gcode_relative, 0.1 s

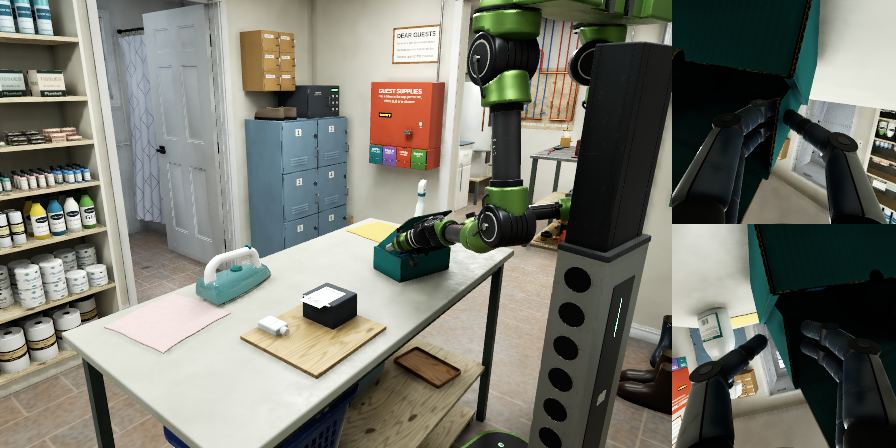R 469 -124 133, 84 26 -47, -21 97 16, 36, tips 0 -27 145, 12 26 146, -12 26 146. L 504 97 122, 77 -42 -48, 40 90 -16, 0, tips 0 6 143, 12 -7 146, -12 -7 146. Base. Camera -554 1192 671, 75 -59 -29, -61 -79 0

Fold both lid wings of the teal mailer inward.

T1 G91 G1 X-9.8 Y-2.1 Z7.6 A-1.0 B0.4 C1.0 S35.5
T2 M100 (thumb) 0.0 1.0 1.0
T2 M100 (index) 0.0 0.0 -1.0
